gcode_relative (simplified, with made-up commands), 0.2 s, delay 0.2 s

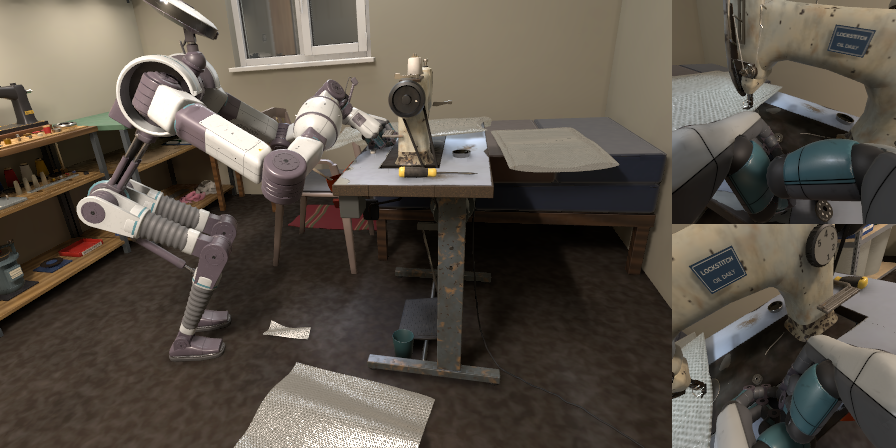R 810 -59 787, 51 53 -68, 43 -84 -33, 0, tips 30 54 100, 26 60 154, 8 55 93. L 819 -58 760, 18 -64 -74, -96 -26 0, 7, tips 25 -38 133, 27 -76 134, 9 -56 78. Base. Camera 522 -1602 1132, 6 92 -39, 99 -10 -8

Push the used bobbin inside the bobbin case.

T1 G91 G1 X-0.7 Y0.6 Z0.1
T1 M100 (thumb) -0.4 1.1 -0.5
T2 G91 G1 X0.0 Y0.0 Z0.0 A0.0 B0.0 C0.0 S0.0
